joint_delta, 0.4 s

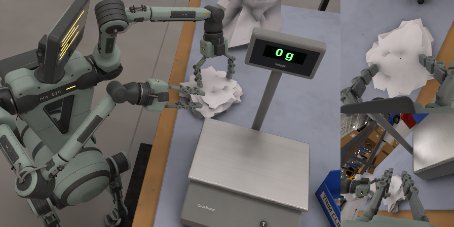R joints 89 0 -53 96 -117 59 88, 499 289 1158, 34 90 -28, 34 -40 -85, 26. L joints 154 -12 106 107 50 79 87, 395 473 1053, 35 -6 -93, -18 -98 0, 116. Torso joints 261. Camera 1055 -274 1920, -52 44 -73, 58 81 7

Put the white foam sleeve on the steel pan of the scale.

R498473493473480502541500 L516532535476471523396500
